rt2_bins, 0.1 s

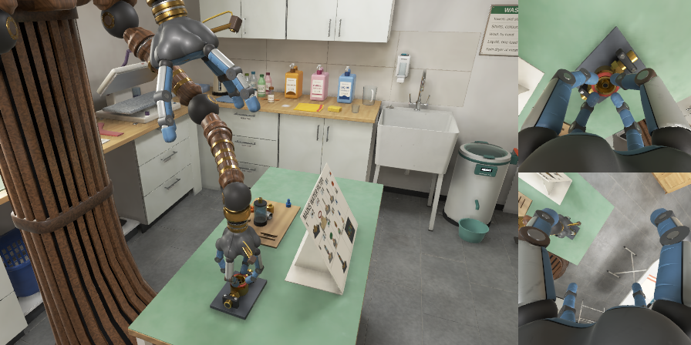R 713 -291 647, 34 -3 -94, -16 -99 -3, 195, tips 0 -110 179, 109 0 179, 0 109 179, -109 0 179. L 684 -108 80, 0 0 -100, -2 -100 0, 38, tips 0 28 178, 29 0 179, 0 -29 179, -32 0 179. Base. Camera 1048 -891 847, -32 84 -43, 94 35 0

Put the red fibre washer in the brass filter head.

0 128 128 128 128 128 128 0 128 128 128 128 128 128 128 128 128 128 128 128 128 128 128 128 128 128 226 128 130 129 130 128 129 128 126 129 126 128 129 128 128 128
